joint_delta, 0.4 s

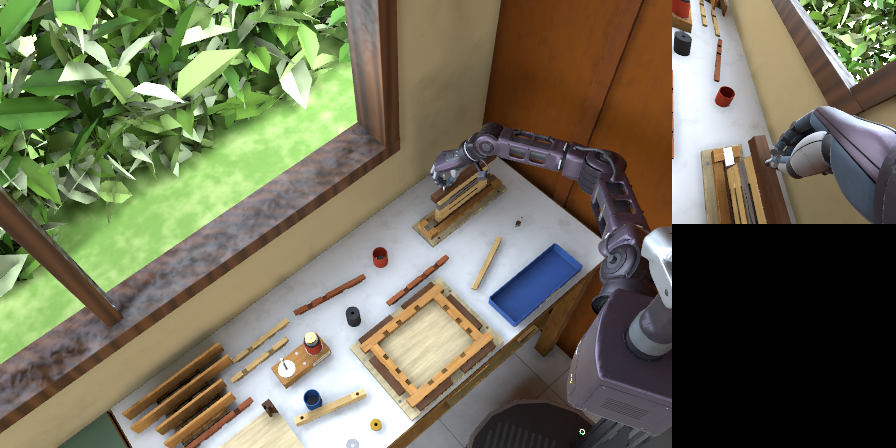R joints 32 70 -33 74 86 -50 -21, 504 -464 1030, 0 0 -100, 98 20 0, 5, tips 13 33 105, 18 50 104, 3 51 103, -8 34 56, -17 33 50. Torso joints 816. Base. Camera 287 488 2397, 28 -46 -85, -92 -37 -10

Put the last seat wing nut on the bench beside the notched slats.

R504506502508499492508495t499519492i499493497m501490495r500500500l499500500 B500500500
